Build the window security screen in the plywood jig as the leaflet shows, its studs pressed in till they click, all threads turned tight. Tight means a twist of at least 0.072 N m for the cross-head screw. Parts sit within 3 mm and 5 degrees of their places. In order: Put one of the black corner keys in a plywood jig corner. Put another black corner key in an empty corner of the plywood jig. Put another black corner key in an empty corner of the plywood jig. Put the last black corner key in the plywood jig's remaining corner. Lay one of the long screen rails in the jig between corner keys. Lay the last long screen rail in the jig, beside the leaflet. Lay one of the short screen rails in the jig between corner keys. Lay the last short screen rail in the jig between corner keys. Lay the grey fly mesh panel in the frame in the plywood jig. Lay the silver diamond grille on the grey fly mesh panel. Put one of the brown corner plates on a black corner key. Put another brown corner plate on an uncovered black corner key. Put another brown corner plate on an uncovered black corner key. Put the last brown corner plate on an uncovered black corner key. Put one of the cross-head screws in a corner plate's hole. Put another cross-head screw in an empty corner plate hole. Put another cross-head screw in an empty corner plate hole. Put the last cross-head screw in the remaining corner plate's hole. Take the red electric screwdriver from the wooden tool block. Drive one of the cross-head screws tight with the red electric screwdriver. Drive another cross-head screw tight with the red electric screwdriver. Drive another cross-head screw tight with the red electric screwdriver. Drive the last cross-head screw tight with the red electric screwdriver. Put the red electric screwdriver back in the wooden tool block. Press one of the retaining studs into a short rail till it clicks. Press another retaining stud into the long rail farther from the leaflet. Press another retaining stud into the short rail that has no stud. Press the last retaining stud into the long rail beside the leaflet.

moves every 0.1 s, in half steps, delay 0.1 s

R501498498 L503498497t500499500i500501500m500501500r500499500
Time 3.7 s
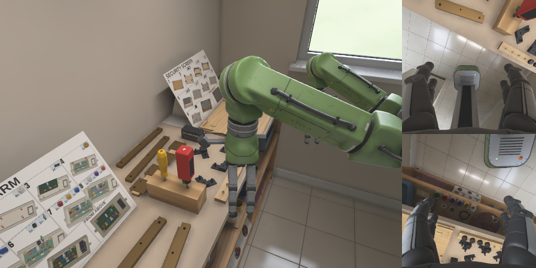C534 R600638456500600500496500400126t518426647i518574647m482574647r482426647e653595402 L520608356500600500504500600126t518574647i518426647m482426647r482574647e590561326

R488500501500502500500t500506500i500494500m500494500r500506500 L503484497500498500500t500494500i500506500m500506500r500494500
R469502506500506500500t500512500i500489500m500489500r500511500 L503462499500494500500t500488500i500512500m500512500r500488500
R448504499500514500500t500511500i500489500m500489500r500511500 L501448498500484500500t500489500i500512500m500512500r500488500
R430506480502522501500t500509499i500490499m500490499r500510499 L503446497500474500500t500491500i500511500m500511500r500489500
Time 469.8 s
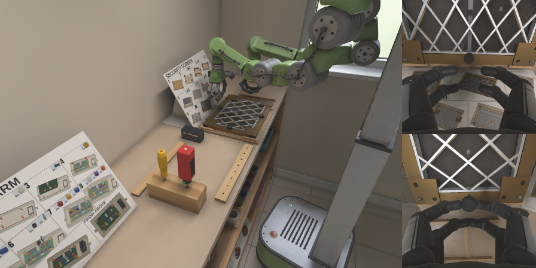C534 R568652574500600500410500544019t519483630i518518631m482505629r482495630e635592534 L519646549500600500456500410037t519527631i518474631m482474630r482526631e565591487

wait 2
R501518498i501486493
R502534501i501486493
R502538501i501486493
R500532500i501486493
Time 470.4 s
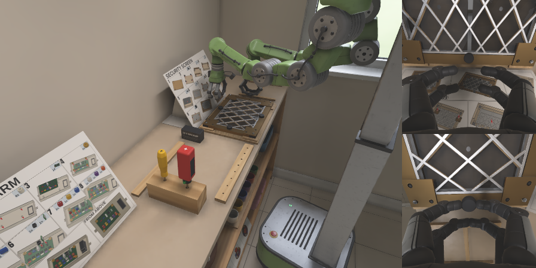C534 R568657574500600500410500544019t519483630i518518631m482505629r482495630e634594534 L519646549500600500456500410037t519527631i518474631m482474630r482526631e565591487

R501522498i501486493
R503514499i501485493
R501510498i501485493
R502508496i501486493
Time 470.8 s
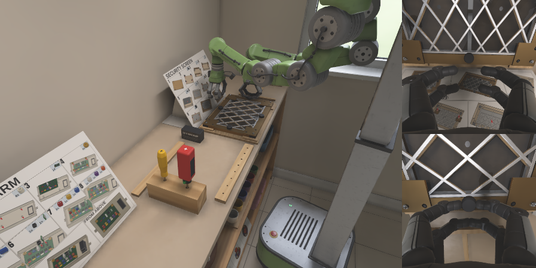C534 R568662574500600500410500544019t519483630i518518631m482505629r482495630e634596534 L519646549500600500456500410037t519527631i518474631m482474630r482526631e565591487

R501504498
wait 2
Ri501486493
hold
Ri501486493
Rt500511494i501483491m500487492r500513491
R502500496t500516491i501476485m500481486r500520485
R502502496t500517490i501475484m500479485r500521484
R501504498t500517490i501474484r500522484
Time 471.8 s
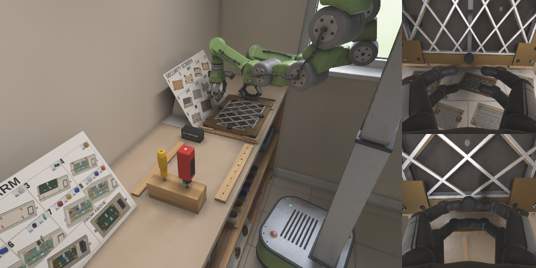C534 R568662574500600500410500544019t519483630i518518631m482505629r482495629e634596534 L519646549500600500456500410037t519527631i518474631m482474630r482526631e565591487

R501506498i501474484m500478484
R501510498
R501514498i501474484
R501516498i501474484
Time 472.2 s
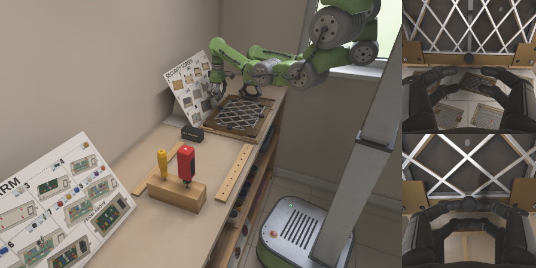C534 R568663574499600500410499544019t519483630i518518630m482505629r482495630e634596534 L519646549500600500456500410037t519527631i518474631m482474630r482526631e565591487

R503518497i501474485
R503520497i501474485
R503522497i501474485
hold
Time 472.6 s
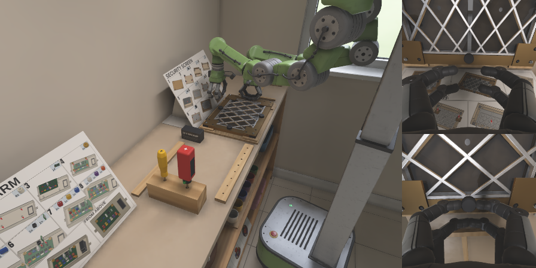C534 R568663575499600500410499544019t519482629i518518630m482505629r482495630e634597534 L519646549500600500456500410037t519527631i518474631m482474630r482526631e565591487

hold
hold
R502510496
R502500496t499514494i500480490m500483489r500517488
R502500496t500505498i500492498m500494497r500507497
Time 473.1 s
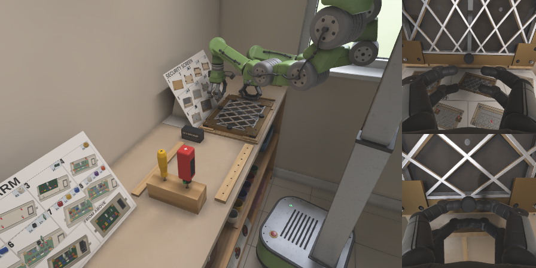C534 R568663575499600500410499544019t519482630i518518630m482505629r482495630e634596534 L519646549500600500456500410037t519527631i518474631m482474630r482526631e565591487

Rt500499499i500499500m500500501r500500501
Rt500498499i500501500m500501500r500499500
Rt500498499i500502499m500501499r500498499
Rt500498500i500502500m500502499r500498499
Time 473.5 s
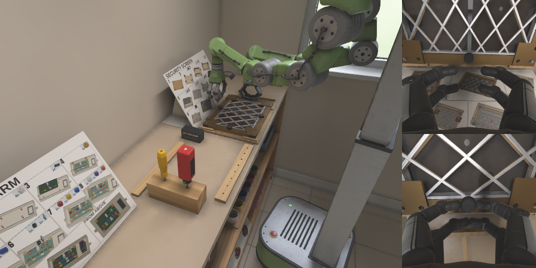C534 R568663574500600500410500544023t519480629i518519630m482507630r482493631e634596534 L519646549500600500456500410037t519527631i518474631m482474630r482526631e565591487

Rt500495501i500506500m500507500r500494500
Rt500490502i500512500m500518500r500483500
Rt500491502i500514500r500483500
Rt500492503m500512500
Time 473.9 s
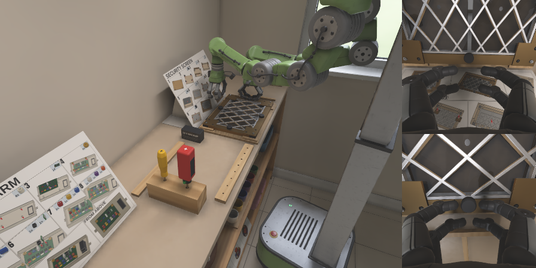C534 R568663574500600500410500544040t519473630i518529630m482521630r482480631e634596534 L519646549500600500456500410037t519527631i518474631m482474630r482526631e565591487

Rt500494503i500502501
Rt499495503i500496501
Ri500494500
Rt499497501i500494500
